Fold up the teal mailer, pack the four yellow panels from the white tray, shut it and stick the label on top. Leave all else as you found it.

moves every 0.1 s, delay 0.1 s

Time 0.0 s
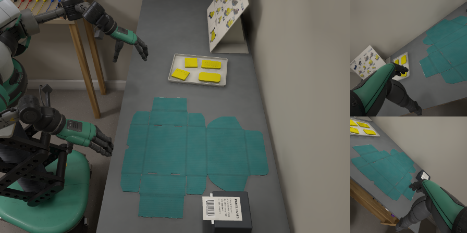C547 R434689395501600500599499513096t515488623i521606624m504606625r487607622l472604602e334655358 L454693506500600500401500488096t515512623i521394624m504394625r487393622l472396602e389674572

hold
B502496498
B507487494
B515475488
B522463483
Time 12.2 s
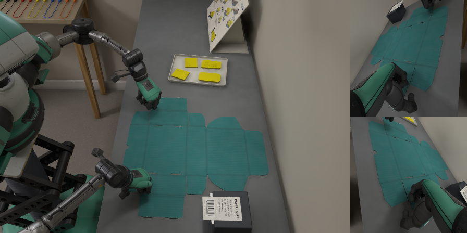C547 R465738387489599491576514563013t516516607i521544587m506544574r490540566l479539559e392689317 L469739482490599510429486569009t516484607i520465572m506456574r490460566l478461560e399692554

R500515503i499497493 L500517498
R499512502i500497493 L499513499
R499509501i500497494 L500509499
Ri500497495 L500504499
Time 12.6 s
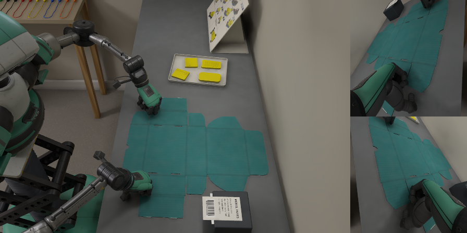C547 R465743388489599491576514563012t516515607i520540579m506544574r490540566l479539559e393691317 L469745481490599510429486569009t516484607i520465572m506456574r490460566l478461560e399695554

Ri499496496
Ri500497496
hold
R500505501i500499499
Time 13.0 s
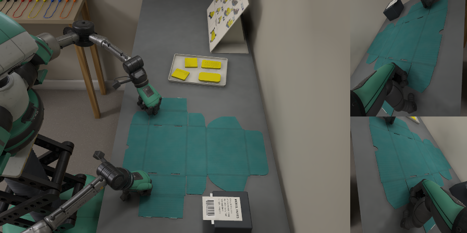C547 R465743389489599491576514563009t515516607i520535573m506544574r490540566l479539559e393691317 L469745481490599510429486569009t515484607i520465572m506456574r490460566l478461560e399695554

R500505505 L499503495
R500504509 L499501491e504497498
R500503512 L499501488e505499497
R500503511 L499501490
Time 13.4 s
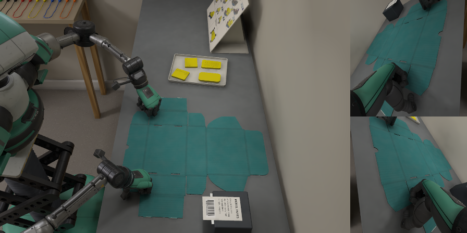C547 R465743391489599491576514563009t514515607i520535572m506544574r490540566l479539559e394691318 L468745479490599510429486569009t515484607i520465572m506456574r490460566l478461560e400695553

R500504507 L499501494
hold
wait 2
R500499503 L500498497
R500495502 L500494498
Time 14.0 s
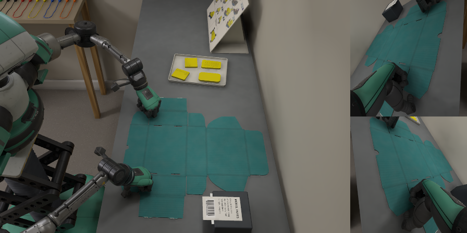C547 R465743392489599490576514563011t512514608i520535572m506544574r490540566l479539559e395692319 L468745477490599510429486569010t512485607i520465572m506456574r490460566l478461560e401695552

R500490503 L500490497
R499487504e502493500 L499487497
R499484506 L499484494
R500483509 L499483491
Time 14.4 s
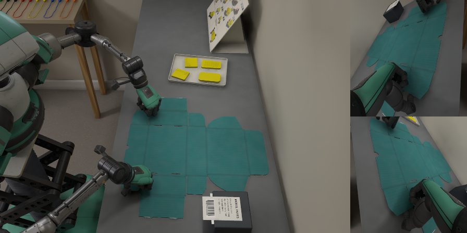C547 R465740392489599491576514564011t512514608i520535572m506544574r490540566l479539559e395691319 L468742477490599510429486569010t512486608i520465572m506456574r490460566l478461560e401694553

R501481513 L499481487
R501480518 L498479482
R501480524 L498480476
R502483529 L498484472
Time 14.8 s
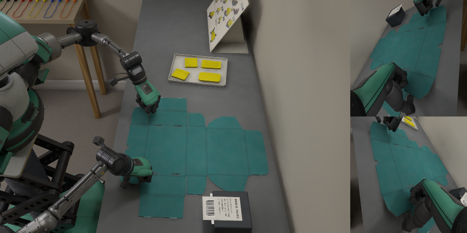C547 R465733396489599491576514564012t511513608i520535572m506544574r490540566l479539559e398689320 L468734473490599510429486569011t511486608i520465572m506456574r490460566l478461560e404693551

R502491532 L499491470
R502499532 L499498469
R502506529500502500500 L499505471500498500500
R503511526500504500500 L500511475500496500500e513503486
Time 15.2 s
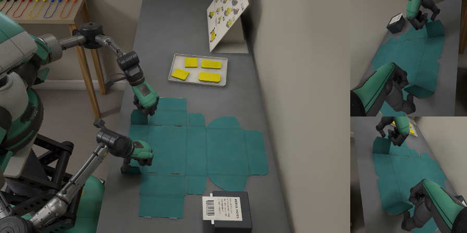C547 R465725407489599491576514564009t513515607i520535572m506544574r490540566l479539559e406688326 L468727462490599510429486569009t513484607i520465572m506456574r490460566l478461560e412692544

R502516522500505500500 L500515478500495500500
R502519519501505500500 L500518481499496500500
R501515517501504499500e507503509 L500516483499496499500
R500513514500504499500 L499514486499496499500
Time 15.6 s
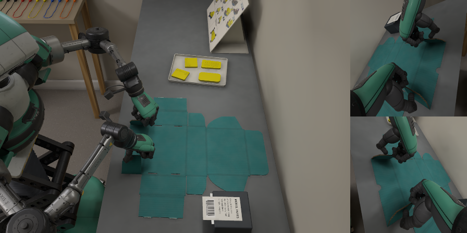C547 R466730417488599491579515559009t516515607i520535572m506544574r490540566l479539559e412690332 L468732453489599510426485566009t516484607i520465572m506456574r490460566l478461560e417694539

R499514511500503499500 L498514489500496499500
R500515508500503500500 L499514492500497500500
R501513505500503500500 L500513495500498500500
L501508498500498500500
